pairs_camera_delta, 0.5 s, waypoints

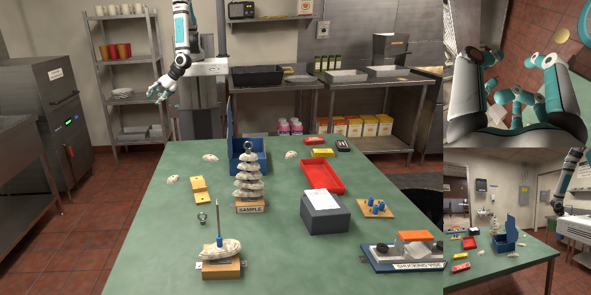R -347 -256 1585, -61 73 31, 65 68 -34, 54, tips 0 -49 147, 33 -10 146, -13 -17 93, -20 27 146, -47 -15 147. Base. Camera 633, -5 -91 -41

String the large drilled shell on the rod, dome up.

position x=+105 y=-61 z=-54 rotation rx=+0.4 ry=-0.2 rz=-0.2 grip=+1 thumb thumb_x=+0 thumb_y=+0 thumb_z=+0 index index_x=+0 index_y=+0 index_z=+0 middle middle_x=+0 middle_y=+0 middle_z=+0 ring ring_x=-1 ring_y=+0 ring_z=+0 little little_x=+0 little_y=-1 little_z=+0 | base forward=+0 left=+0 turn_left=+0.0
